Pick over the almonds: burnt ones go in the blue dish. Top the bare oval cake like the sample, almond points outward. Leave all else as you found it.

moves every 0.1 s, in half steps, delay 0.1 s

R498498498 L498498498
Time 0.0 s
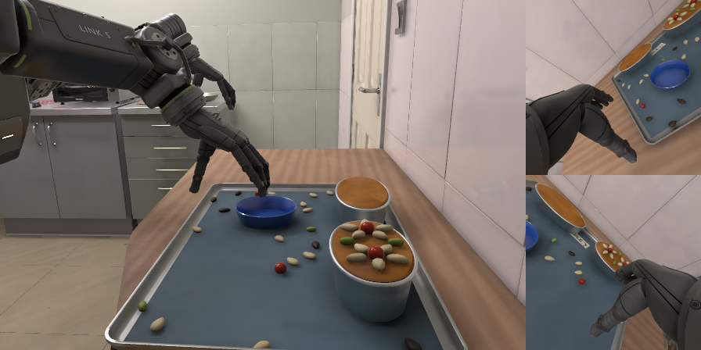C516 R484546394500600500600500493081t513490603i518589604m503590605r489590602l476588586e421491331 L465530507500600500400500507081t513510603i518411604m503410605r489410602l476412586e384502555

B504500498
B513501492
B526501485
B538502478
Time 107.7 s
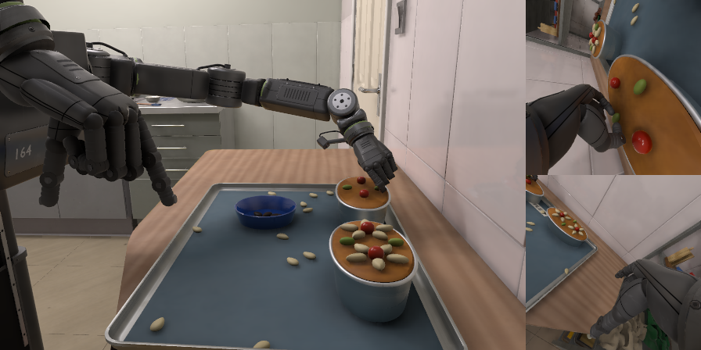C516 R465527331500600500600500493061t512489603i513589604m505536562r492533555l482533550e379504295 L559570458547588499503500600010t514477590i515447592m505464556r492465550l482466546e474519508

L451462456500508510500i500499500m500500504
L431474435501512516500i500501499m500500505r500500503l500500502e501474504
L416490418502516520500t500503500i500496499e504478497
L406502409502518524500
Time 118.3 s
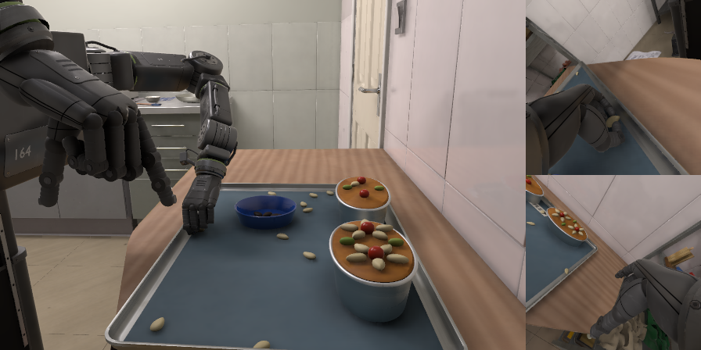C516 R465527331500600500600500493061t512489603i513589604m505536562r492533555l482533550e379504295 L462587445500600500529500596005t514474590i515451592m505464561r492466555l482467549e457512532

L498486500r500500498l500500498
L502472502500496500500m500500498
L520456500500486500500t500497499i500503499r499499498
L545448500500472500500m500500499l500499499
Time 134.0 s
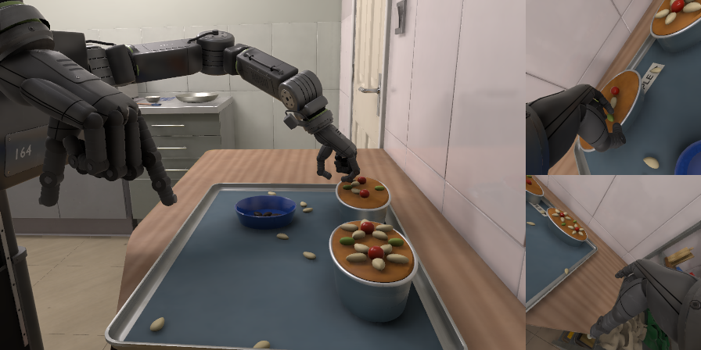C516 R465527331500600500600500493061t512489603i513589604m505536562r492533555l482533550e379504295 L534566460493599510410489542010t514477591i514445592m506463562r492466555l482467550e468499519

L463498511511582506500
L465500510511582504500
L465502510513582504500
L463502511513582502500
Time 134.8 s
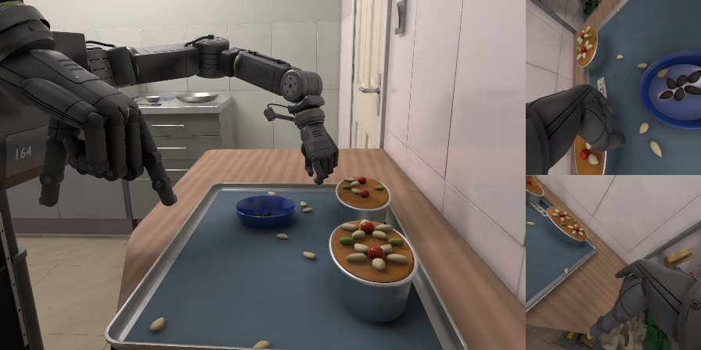C516 R465527331500600500600500493061t512489603i513589604m505536562r492533555l482533550e379504295 L523566463507597525478477595010t514477591i514445592m506463562r492466555l482467550e464501524

L458502514511582494500
L456502514511580494500
L456502514509574492500e492500510
L456502516509566492500
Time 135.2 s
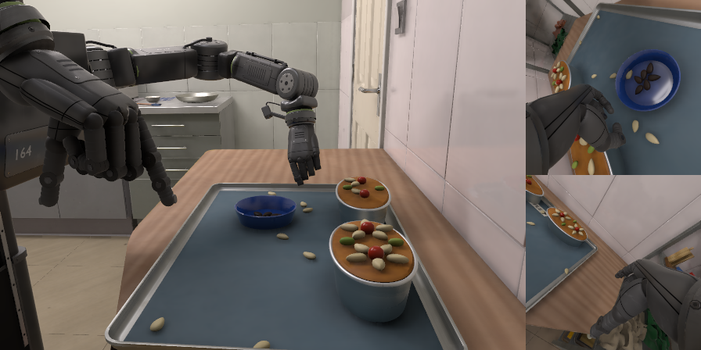C516 R465527331500600500600500493061t512489603i513589604m505536562r492533555l482533550e379504295 L517566466522594525521471593010t514477591i514445592m506463562r492466555l482467550e463503526

L462500513505552493500
L470500512503538495500
L481500508502522498500
hold
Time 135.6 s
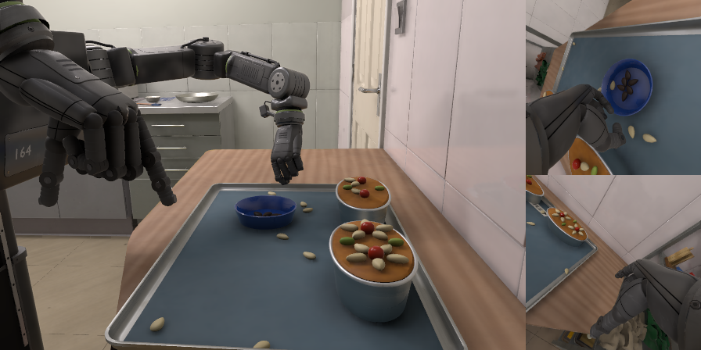C516 R465527331500600500600500493061t512489603i513589604m505536562r492533555l482533550e379504295 L511566467533593519546467582010t514477591i514445592m506463562r492466555l482467550e460503529

hold
hold
hold
Lt503498501i500497502m500500501
Lt521488502i499483507m499501513r500500504l500500501
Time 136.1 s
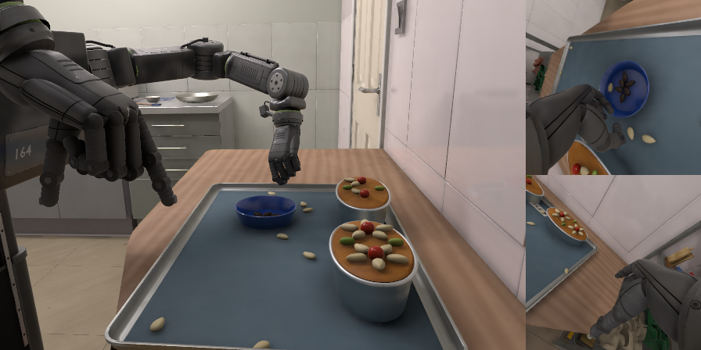C516 R465527331500600500600500493061t512489603i513589604m505536562r492533555l482533550e379504295 L511567468533593519547467581010t515476591i514444592m506463562r492466555l482467550e460503529

Lt536473495i500461506m498476538r499492529l499500514
Lt537459484i503448495m497432538r495457545l494482534
Lt520452473i506456487m499414513r494421528l486447531
Lt498458473i507476487m500433490r495420499l485434510
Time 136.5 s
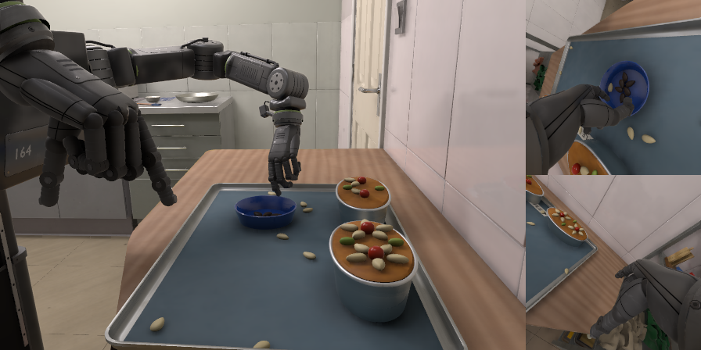C516 R465527331500600500600500493061t512489603i513589604m505536562r492533555l482533550e379504295 L511567468533593519547467581023t554447585i515399596m503424607r490447595l481461575e460503529

Li506491493r497449481l487449491
Lt492490493i504499499m501493495l496481491
Lt497502505i502505505m500516509r500503503l498496497
Lt495510511i502511509m500564511r503545518l502518510
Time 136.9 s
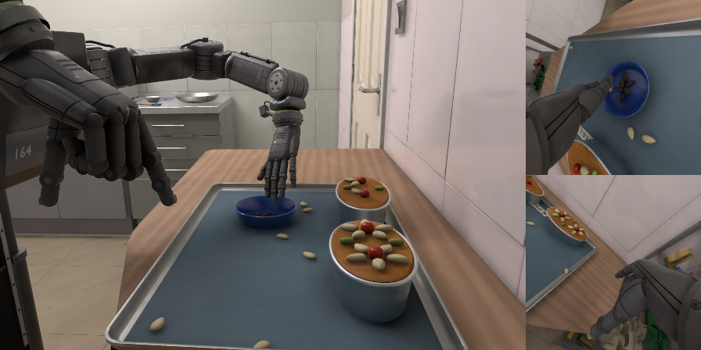C516 R465527331500600500600500493061t512489603i513589604m505536562r492533555l482533550e379504295 L511567468533593519547467581021t549414562i522385587m504377591r485379583l466402577e460503529

Lt488515514i502520513m501587480r506582499l510553505
Lt481516511i502517510m501568452r506578463l516565478
Lr501546451l513547462
Li500506503r500511464l507516464
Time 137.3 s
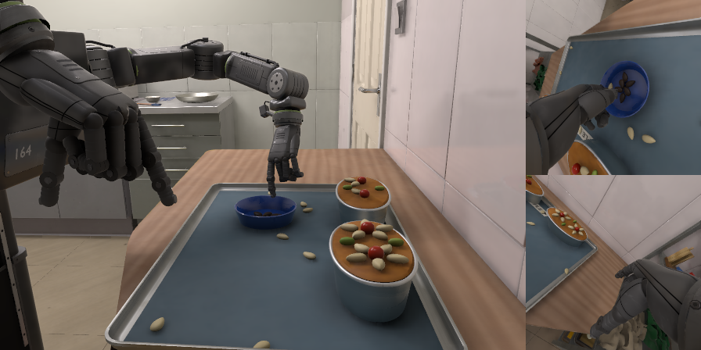C516 R465527331500600500600500493061t512489603i513589604m505536562r492533555l482533550e379504295 L511567468533593519547467581000t531431578i525405600m504467561r491469564l480469563e460503529

Lt497503501m500500493r501500487l503501485
Lt499502501r500499495l501500495
L498502500l500499497
L498506500t500501500l500500498
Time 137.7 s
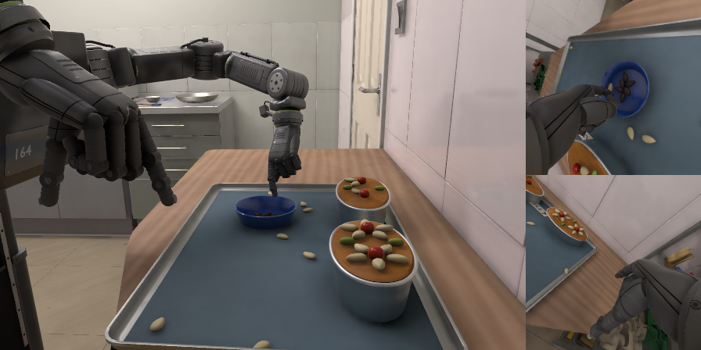C516 R465527331500600500600500493061t512489603i513589604m505536562r492533555l482533550e379504295 L511567468533593519547467581000t528434579i524408602m504467554r491468550l482470548e460503529

L498516500t499501500r500500499l500500499
L498526500l500500499
L498534500l500499500
L498536500
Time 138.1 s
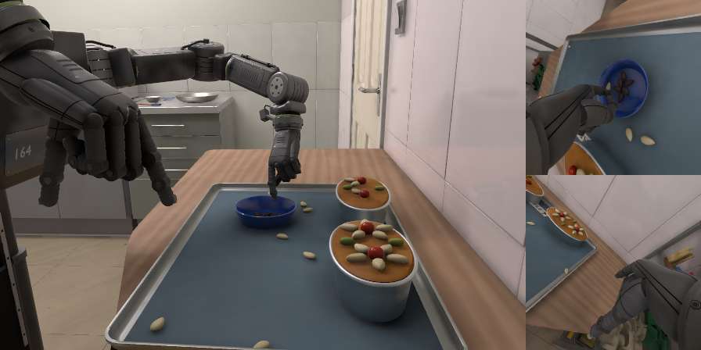C516 R465527331500600500600500493061t512489603i513589604m505536562r492533555l482533550e379504295 L511570468532593519547467581000t527435579i524408602m504467554r492468549l481469546e460504529

L498534500
L498526500
L498520500
L498514500
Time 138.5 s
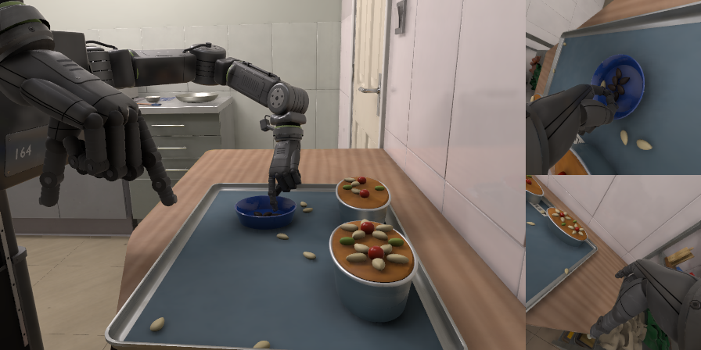C516 R465527331500600500600500493061t512489603i513589604m505536562r492533555l482533550e379504295 L511575468533593519547467581000t527435579i524408602m504467554r492468549l481468546e461506528

hold
hold
L499502504
L499502508
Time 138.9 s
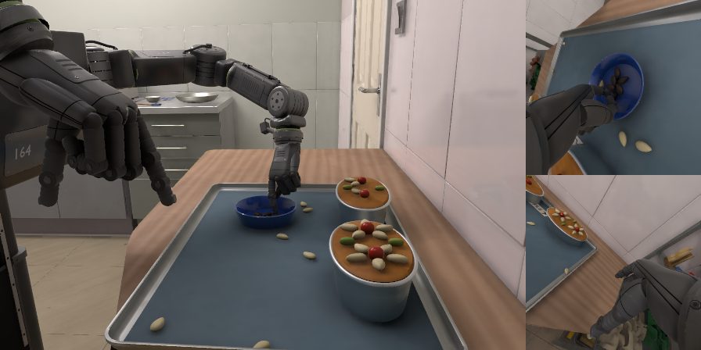C516 R465527331500600500600500493061t512489603i513589604m505536562r492533555l482533550e379504295 L511576467533593519547467582000t527435579i524408602m504467554r492468549l481468546e461507528

L501502516
L500502524
L498502533
L495502538
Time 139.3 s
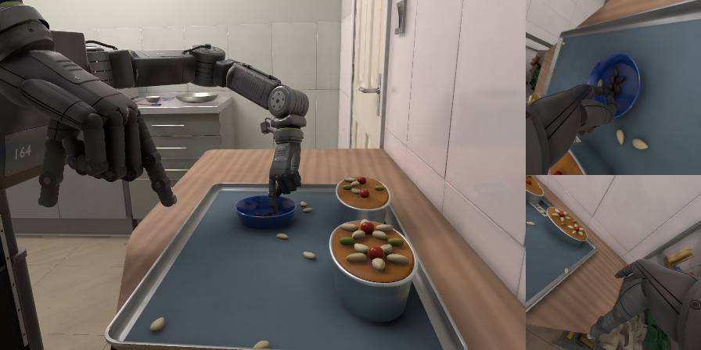C516 R465527331500600500600500493061t512489603i513589604m505536562r492533555l482533550e379504295 L511576470532593519548467582000t527435579i524407602m504467554r492468549l481468546e460507529

L488500537
L481498532
L478498524
L481498518
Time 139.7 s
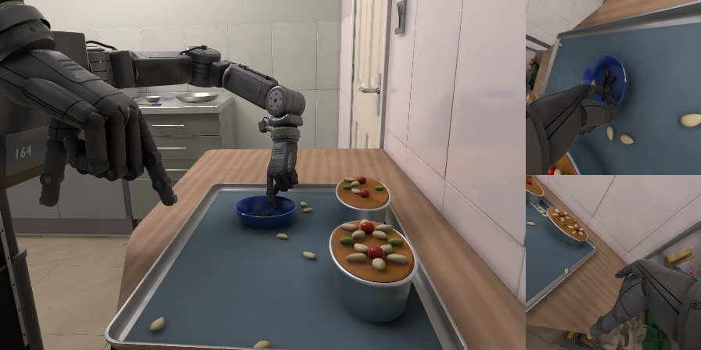C516 R465527331500600500600500493061t512489603i513589604m505536562r492533555l482533550e379504295 L509577475533593519547467581000t527435579i524408602m504467554r492468549l481468546e457507532

L486500511
hold
L494496503
Re502500502 L498488500e502490498
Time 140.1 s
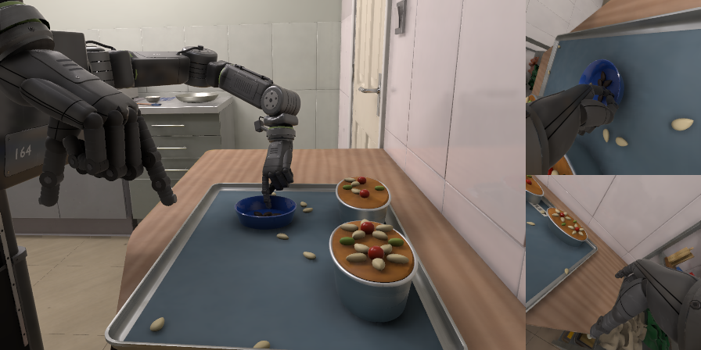C516 R465527331500600500600500493061t512489603i513589604m505536562r492533555l482533550e379504295 L507577477533593519547467581000t527435579i524408602m504467554r491468549l481468546e454508534

L497480496
L497476486
L497476470
L497478450
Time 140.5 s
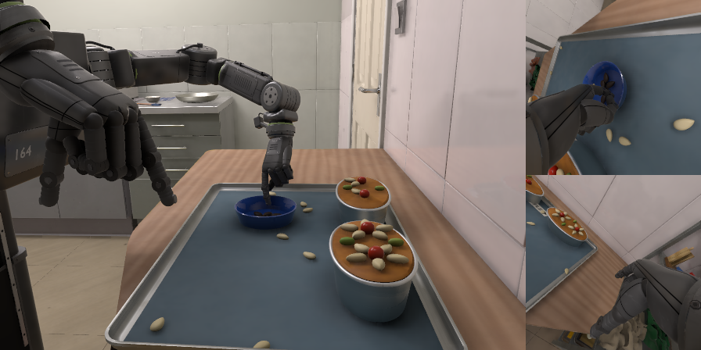C516 R465527331500600500600500493061t512489603i513589604m505536562r492533555l482533550e379504295 L507574476533593519547467582000t527435579i524408602m504467554r492468549l481468546e454506534

L496484434
L496492423
L494496424
L496498434e536492461
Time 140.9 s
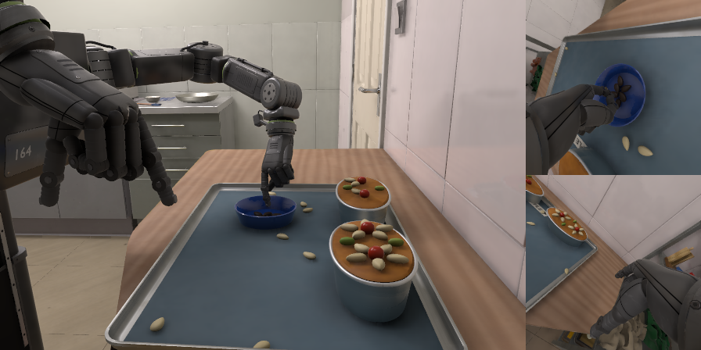C516 R465527331500600500600500493061t512489603i513589604m505536562r492533555l482533550e379504295 L507572465532593519547466581000t527435579i524408602m504467554r491468549l481468546e459505530

L497502448
L496508466
L497510482
hold
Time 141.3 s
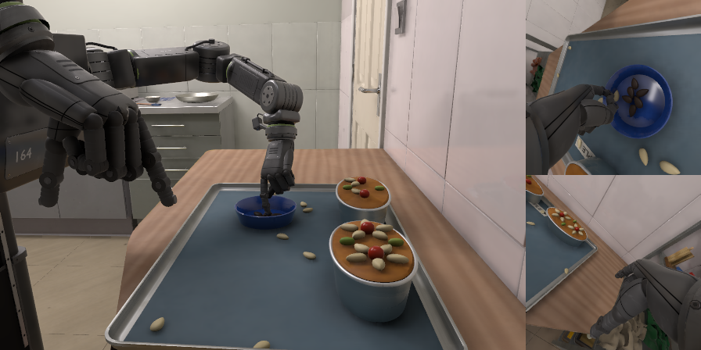C516 R465527331500600500600500493061t512489603i513589604m505536562r492533555l482533550e379504295 L507572457533593519547466581000t527435579i524408602m504467554r492468549l481468546e464504524

L498502498
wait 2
L498502500
L498506500
L498512502
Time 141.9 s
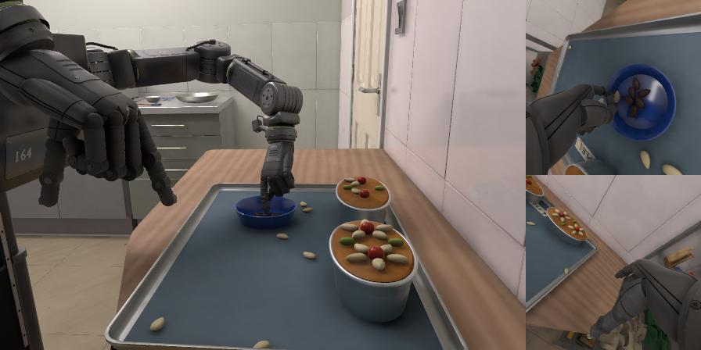C516 R465527331500600500600500493061t512489603i513589604m505536562r492533555l482533550e379504295 L507573456533593519547467581000t527435579i524408602m504467554r492468549l481468546e465504524

L498514502
L498514502
L498514500
L498514500
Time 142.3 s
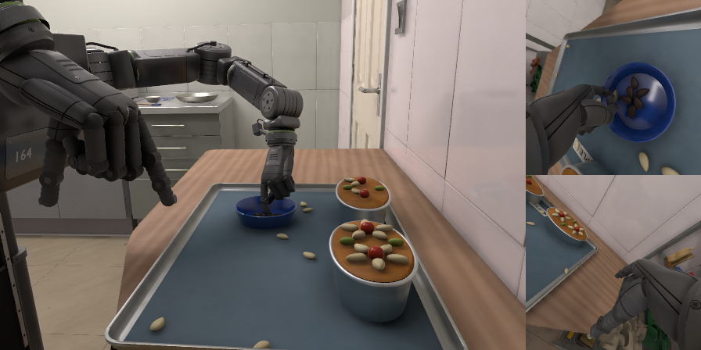C516 R465527331500600500600500493061t512489603i513589604m505536562r492533555l482533550e379504295 L507575456533593519547467581000t527435579i524408602m504467554r492468549l481468546e465505523

L498514500
L498498502
L498498502i500499500
hold
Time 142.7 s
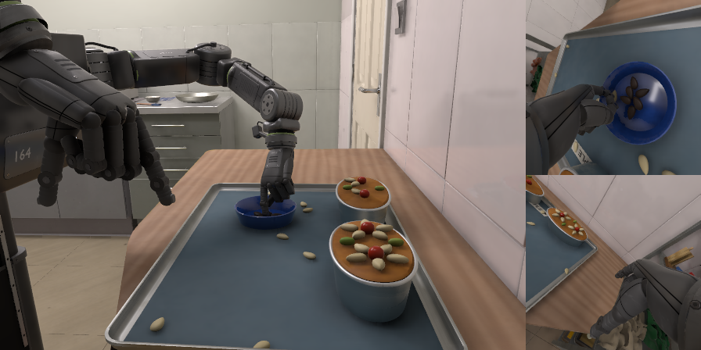C516 R465527331500600500600500493061t512489603i513589604m505536562r492533555l482533550e379504295 L507576456532593518548467582000t527435579i524409602m504467554r492468549l481468546e465506523

hold
hold
hold
Li501499499
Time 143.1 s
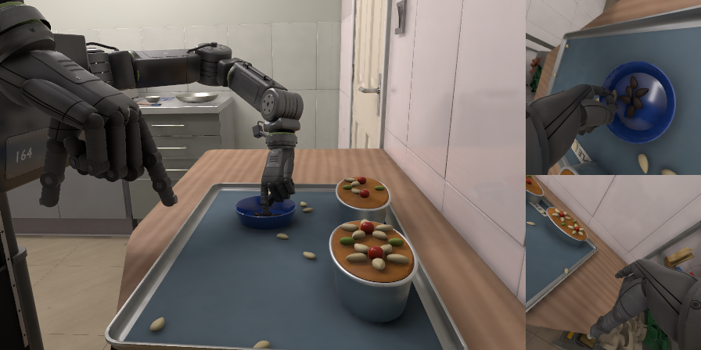C516 R465527331500600500600500493061t512489603i513589604m505536562r492533555l482533550e379504295 L507576456532593519547467581000t527435579i524408602m504467554r492468549l481468546e465506523

hold
hold
Li500501500
hold
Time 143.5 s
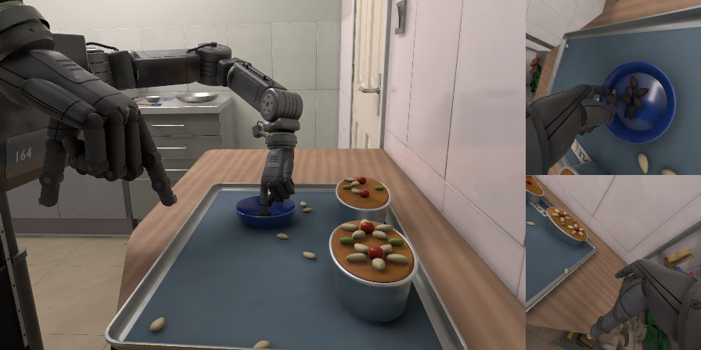C516 R465527331500600500600500493061t512489603i513589604m505536562r492533555l482533550e379504295 L507576456533593519547467581000t527435579i525407601m504467554r492468549l481468546e465506523

L496494503500496502500
L497488505498490502500
L496484513497478507500
L496482525494466509500
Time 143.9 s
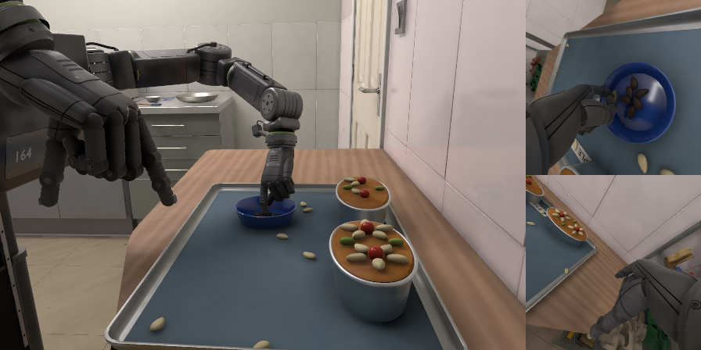C516 R465527331500600500600500493061t512489603i513589604m505536562r492533555l482533550e379504295 L507575457531593520546467582000t527435579i525408602m504467554r492468549l481468546e465506524

L495484540492456514500
L497488551493448516500
L496496556491444518500
L496504556491444518500
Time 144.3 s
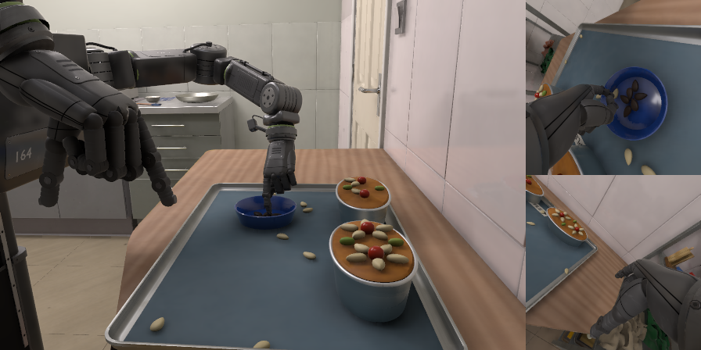C516 R465527331500600500600500493061t512489603i513589604m505536562r492533555l482533550e379504295 L506573463519596522526473593000t527435579i525408602m504467554r492468549l481468546e459506530

L494512548491446518500
L493518538493450516500e475506521
L491522526494460511500e484502513
L490524514498472509500e491502508
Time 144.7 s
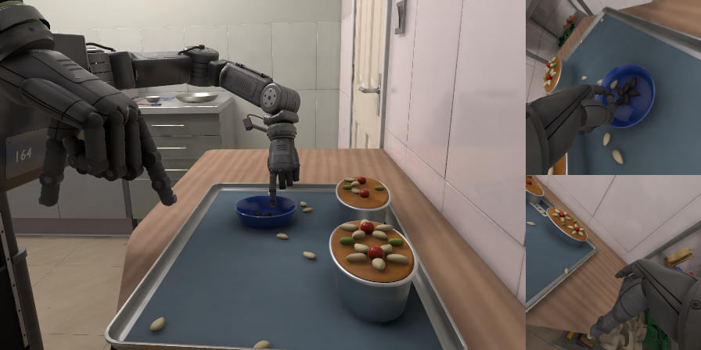C516 R465527331500600500600500493061t512489603i513589604m505536562r492533555l482533550e379504295 L505575470504598521502479598000t527435579i525408602m504467554r492468549l481468546e455507533

L493520505499484504500
L494516501
L498510500
hold
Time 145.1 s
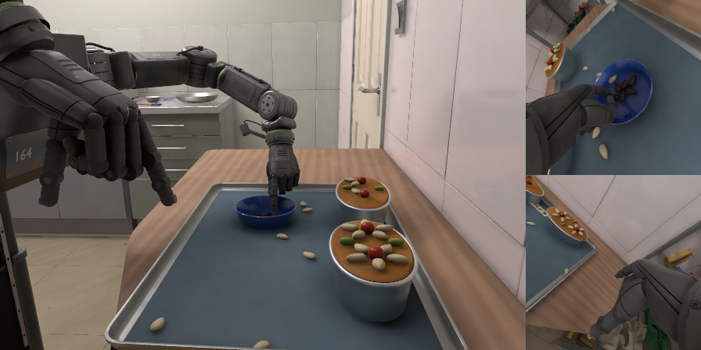C516 R465527331500600500600500493061t512489603i513589604m505536562r492533555l482533550e379504295 L504578471498598520490480597000t527435579i525408602m504467554r492468549l481468546e454508534

L499502504
L499500508
L501500516500500500500i499500501
L502500524
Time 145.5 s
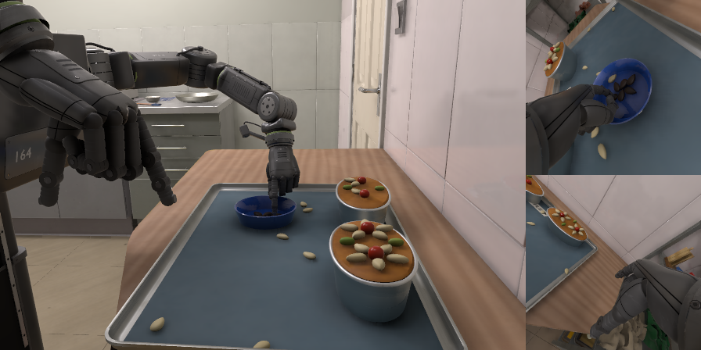C516 R465527331500600500600500493061t512489603i513589604m505536562r492533555l482533550e379504295 L504579472498598520490480598000t527435579i525407601m504467554r492468549l481468546e454508535

L498500531i499501501
L491500538
L482500538i500502501
L474500535
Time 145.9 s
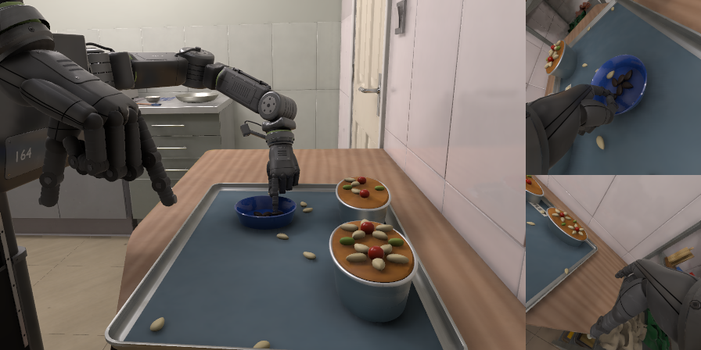C516 R465527331500600500600500493061t512489603i513589604m505536562r492533555l482533550e379504295 L504579476498598519490481598000t527435579i524407602m504467554r492468549l481468546e451508537

L468500526
L467500518i500502500
L471500509
L476500504
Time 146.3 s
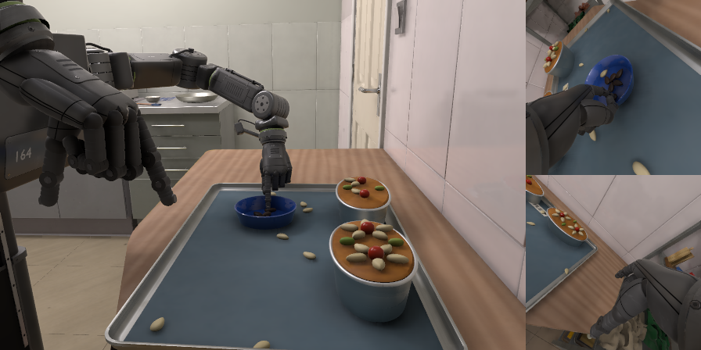C516 R465527331500600500600500493061t512489603i513589604m505536562r492533555l482533550e379504295 L499579481498598519490481598000t527435579i524407602m504467554r492468549l481468546e446509540

L484500501
hold
L496496499
L498490500i501501501
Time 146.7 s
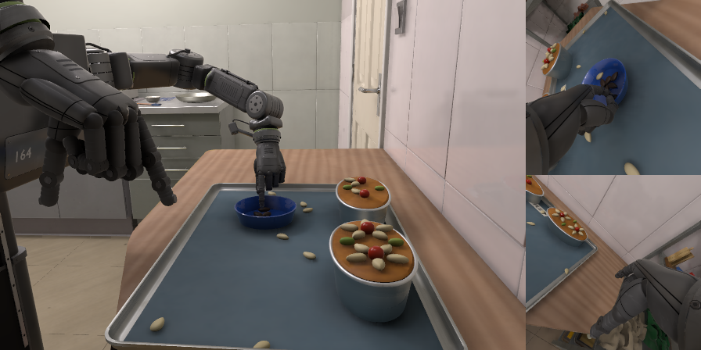C516 R465527331500600500600500493061t512489603i513589604m505536562r492533555l482533550e379504295 L497579481498598519490481598000t527435579i524408602m504467554r492468549l481468546e444509541

L499482494
L501476484i501500500
L502476465i500499500
L504480444
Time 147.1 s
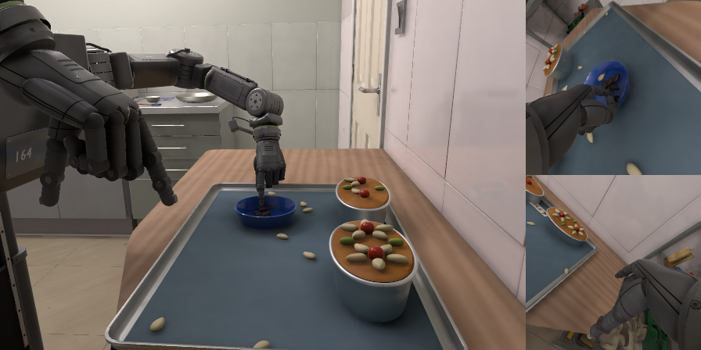C516 R465527331500600500600500493061t512489603i513589604m505536562r492533555l482533550e379504295 L497576480498598520490480598000t527435579i525409602m504467554r492468549l481468546e445508541

L507486430e545488469
L508492421e554486462
L507498426
L504504434
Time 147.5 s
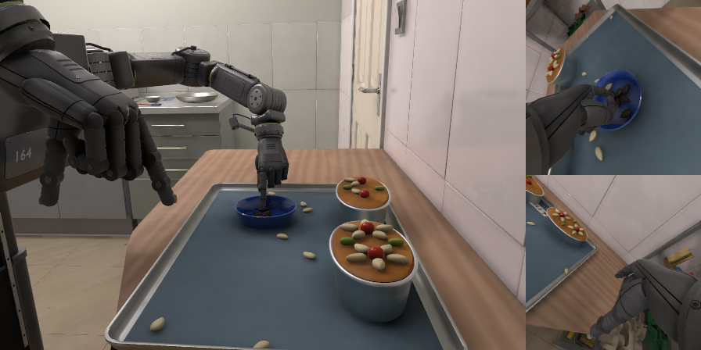C516 R465527331500600500600500493061t512489603i513589604m505536562r492533555l482533550e379504295 L498574469498598520490480597000t527435579i525407602m504467554r492468549l481468546e453507535

L503510451
L502514467
L501512484
hold
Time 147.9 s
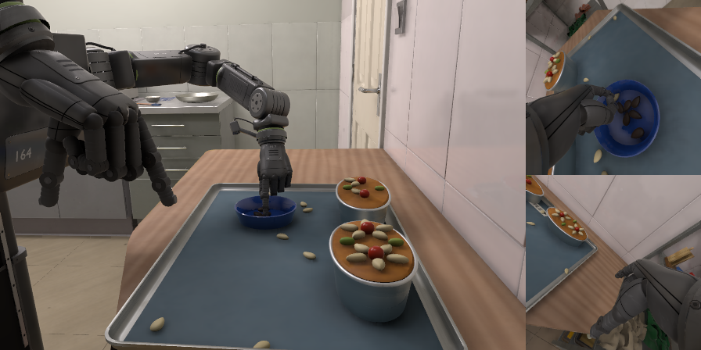C516 R465527331500600500600500493061t512489603i513589604m505536562r492533555l482533550e379504295 L499575461498598520490480597000t527435579i525407602m504467554r492468549l481468546e457507532

L498502498
hold
hold
hold
L498506500
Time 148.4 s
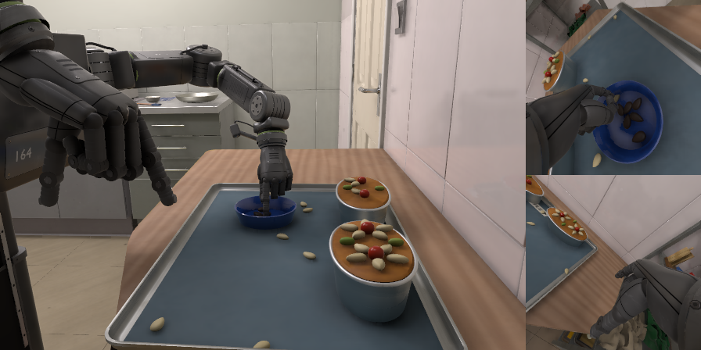C516 R465527331500600500600500493061t512489603i513589604m505536562r492533555l482533550e379504295 L499576460498598520490480597000t527435579i525407602m504467554r491468549l481468546e458507531

L498512502
L498514502
L498512500
hold
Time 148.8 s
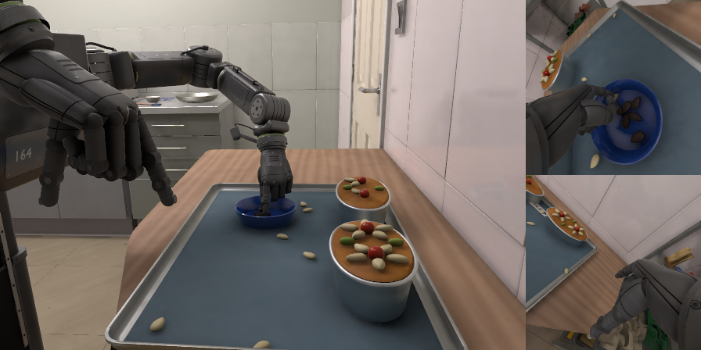C516 R465527331500600500600500493061t512489603i513589604m505536562r492533555l482533550e379504295 L499578460498598520490480597000t527435579i525407602m504467554r492468549l481468546e458507531

L498502500i500499499
L500502502
L505502505i500499499
L512500508i499501500
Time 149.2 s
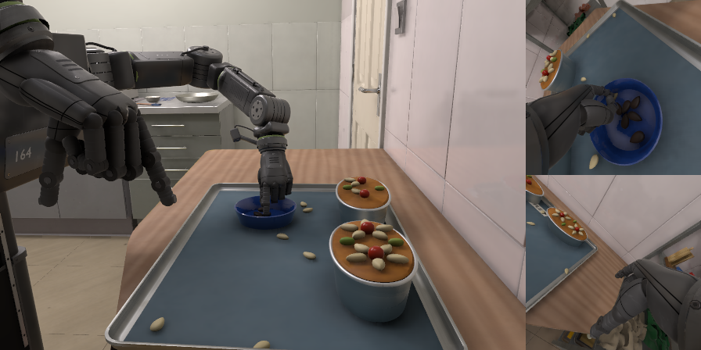C516 R465527331500600500600500493061t512489603i513589604m505536562r492533555l482533550e379504295 L499579460498598519490481598000t527435579i525406601m504467554r492468549l481468546e458508531

L516500511
L521500516i499503501
L520500521
L520500529
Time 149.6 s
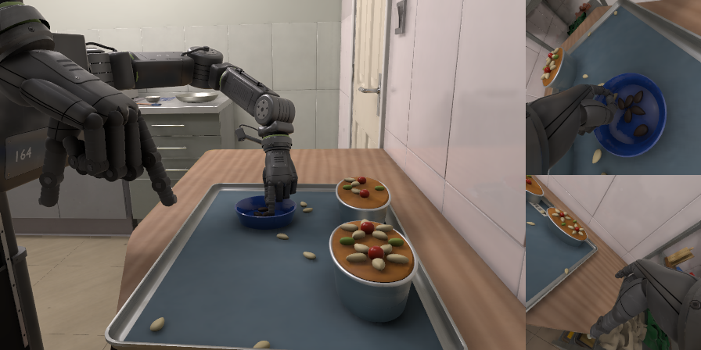C516 R465527331500600500600500493061t512489603i513589604m505536562r492533555l482533550e379504295 L502579462498598519490481598000t527435579i524407601m504467554r492468549l481468546e458508531

L514500534
L509500537
L503500538i500502501
L498500535
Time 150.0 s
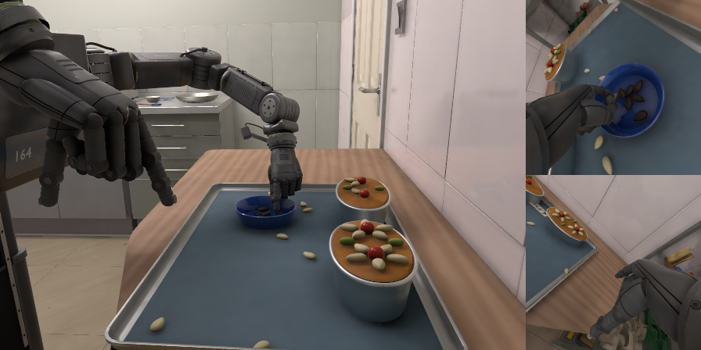C516 R465527331500600500600500493061t512489603i513589604m505536562r492533555l482533550e379504295 L505579467498598519490481598000t527435579i524407602m504467554r492468549l481468546e457509532

L495500529
L494500521
L495502515
L496502509
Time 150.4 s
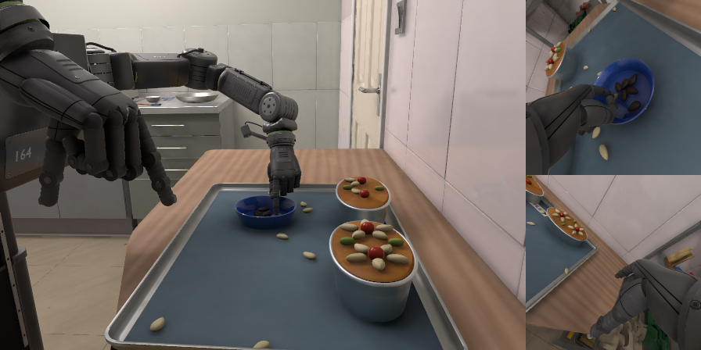C516 R465527331500600500600500493061t512489603i513589604m505536562r492533555l482533550e379504295 L504579472498598519490481598000t527435579i524408602m504467554r492468549l481468546e454509535

L497500505
L498494502
Re504500499 L498486502e500488500
L498470502
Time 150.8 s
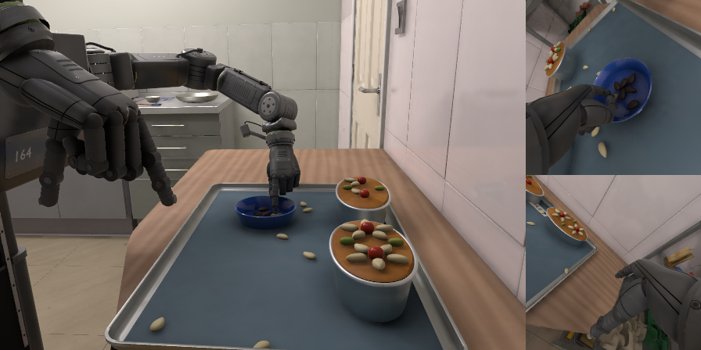C516 R465527331500600500600500493061t512489603i513589604m505536562r492533555l482533550e379504295 L504578472498598519490481598000t527435579i524409602m504467554r492468549l481468546e453509535

L498456500i500499500
L496448501
L498448498
L498456500
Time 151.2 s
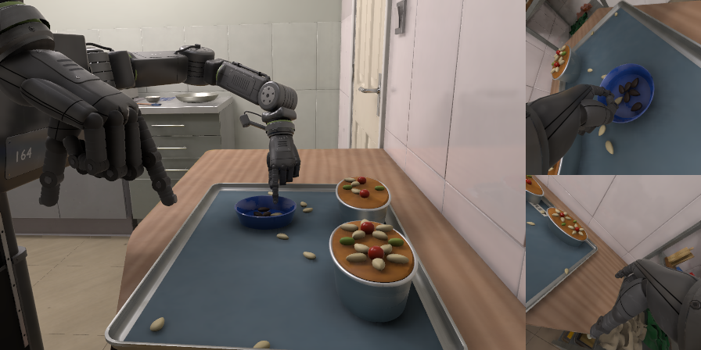C516 R465527331500600500600500493061t512489603i513589604m505536562r492533555l482533550e379504295 L504572472498598520490480598000t527435579i524408602m504467554r492468549l481468546e453507536

L498466500
L498478500
hold
hold
